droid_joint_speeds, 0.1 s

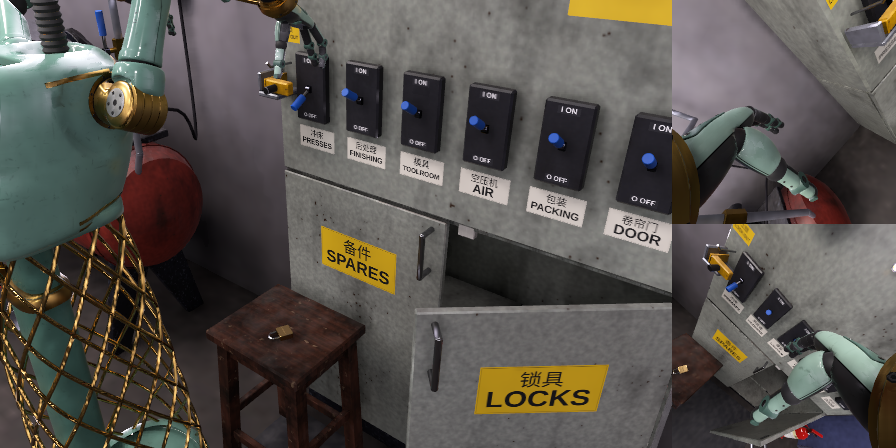R joints 154 -12 -89 102 -117 89 91, 282 -355 1244, 0 0 -100, 100 0 0, 81, tips 13 -10 103, 18 89 104, 3 90 105. L joints 147 58 62 101 97 75 -148, 426 250 1201, 6 6 -100, -99 10 -5, 81, tips 13 10 103, 18 -89 104, 3 -89 105. Torso joints 755. Camera -468 -1043 1498, 68 55 -48, 63 -78 -1

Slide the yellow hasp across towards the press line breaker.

[0.00, -0.01, 0.00, 0.00, 0.00, 0.00, 0.00, 0.00, 0.000, 0.000, 0.000, 0.000, 0.000, 0.000, 0.000, 0.000, 0.000, -0.04, -0.20, 0.04, 0.52, -0.29, -0.35, 0.18, 0.00, 0.000, 0.000, 0.000, 0.000, 0.000, 0.000, 0.000, 0.000, 0.000, 0.000]
